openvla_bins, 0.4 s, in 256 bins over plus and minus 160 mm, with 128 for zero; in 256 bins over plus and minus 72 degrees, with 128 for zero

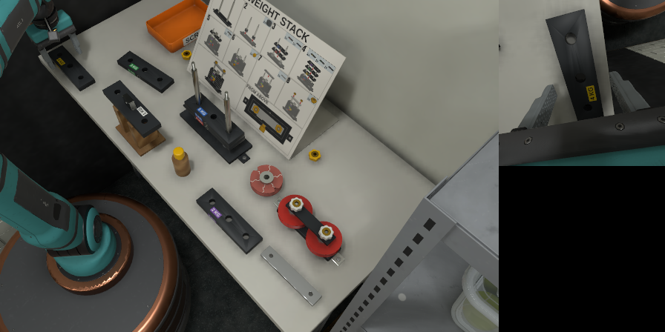R -522 -309 1297, 4 56 83, -74 57 -34, 76. Camera 1001, 0 -52 -85

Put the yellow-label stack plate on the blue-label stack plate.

129 135 140 128 128 128 176
